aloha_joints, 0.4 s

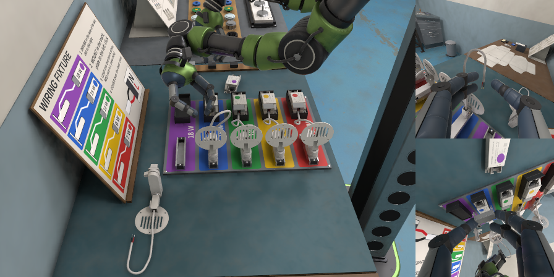R joints 6 -2 101 -146 69 9, 485 -124 138, -14 63 -76, -98 3 20, 22, tips 0 -20 145, 12 24 147, -12 15 145. L joints -25 21 63 104 110 28, 467 220 207, -57 75 -33, 77 63 11, 21, tips 0 20 145, 12 -19 146, -12 -19 146. Torso joints 743. Base. Camera 339 898 764, 12 -72 -69, -99 -14 -3
[-0.437, 0.362, 1.106, 1.809, 1.917, 0.490, 0.17, 0.000, 0.020, 0.145, 0.012, -0.019, 0.146, -0.012, -0.019, 0.146, 0.113, -0.041, 1.764, -2.551, 1.207, 0.160, 0.18, 0.000, -0.020, 0.145, 0.012, 0.024, 0.147, -0.012, 0.015, 0.145, 0.743, 0.000, 0.000, 0.000]

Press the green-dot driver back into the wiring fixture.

[-0.437, 0.362, 1.106, 1.809, 1.917, 0.489, 0.05, 0.000, 0.010, 0.142, 0.012, -0.011, 0.144, -0.012, -0.011, 0.144, 0.113, -0.041, 1.764, -2.551, 1.207, 0.160, 0.06, 0.000, -0.013, 0.143, 0.012, 0.013, 0.144, -0.012, 0.015, 0.145, 0.743, 0.000, 0.000, 0.000]
